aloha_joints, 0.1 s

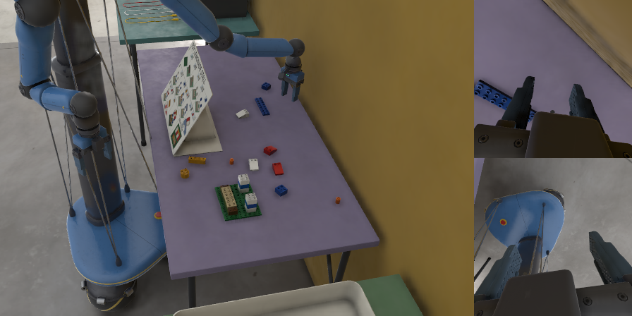R joints 6 -32 143 0 -111 -6, 229 -231 929, 0 0 -100, 0 -100 0, 94. L joints 54 34 49 0 -83 27, 405 656 826, 1 0 -100, 99 -16 1, 49. Torso joints 737. Base. Camera 1278 -907 1969, -45 62 -65, 79 61 4
[0.938, 0.600, 0.856, 0.009, -1.454, 0.470, 0.53, 0.102, -0.555, 2.491, 0.000, -1.936, -0.102, 1.00, 0.737, 0.000, 0.000, 0.000]

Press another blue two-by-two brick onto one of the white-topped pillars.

[1.030, 0.611, 0.825, -0.002, -1.433, 0.419, 0.53, 0.102, -0.556, 2.491, 0.000, -1.936, -0.102, 1.00, 0.737, 0.000, 0.000, 0.000]
